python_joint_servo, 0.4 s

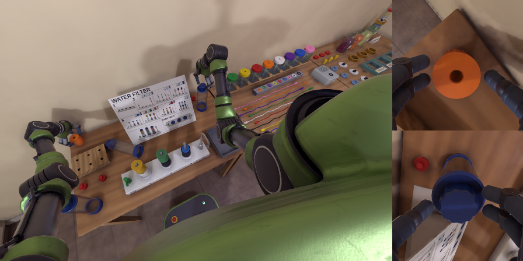R joints 18 33 88 24 -88 147, 674 -368 209, 0 0 -100, -93 -36 0, 54, tips 0 -36 145, 12 35 146, -12 35 146. L joints 20 47 35 36 -57 97, 771 423 56, 17 18 -97, 71 -70 0, 60, tips 0 39 145, 12 -38 147, -12 -38 147. Torso joints 662. Base. Camera 96 -30 831, 45 -23 -87, -45 -89 0
right.servo_j([0.319, 0.582, 1.528, 0.419, -1.531, 2.568])
right.gripper.move(0.054)
right.move_thumb(0.000, -0.036, 0.145)
right.move_index(0.012, 0.035, 0.146)
right.move_middle(-0.012, 0.035, 0.146)
left.servo_j([0.341, 0.827, 0.610, 0.634, -0.992, 1.699])
left.gripper.move(0.060)
left.move_thumb(0.000, 0.039, 0.145)
left.move_index(0.012, -0.038, 0.147)
left.move_middle(-0.012, -0.038, 0.147)
torso.move(0.662)
base.move(0.000, 0.000, 0.000)

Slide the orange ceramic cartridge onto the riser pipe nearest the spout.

right.servo_j([0.318, 0.581, 1.526, 0.419, -1.528, 2.568])
right.gripper.move(0.039)
right.move_thumb(0.000, -0.028, 0.145)
right.move_index(0.012, 0.027, 0.147)
right.move_middle(-0.012, 0.027, 0.146)
left.servo_j([0.342, 0.824, 0.611, 0.639, -0.985, 1.701])
left.gripper.move(0.045)
left.move_thumb(0.000, 0.030, 0.146)
left.move_index(0.012, -0.030, 0.147)
left.move_middle(-0.012, -0.030, 0.147)
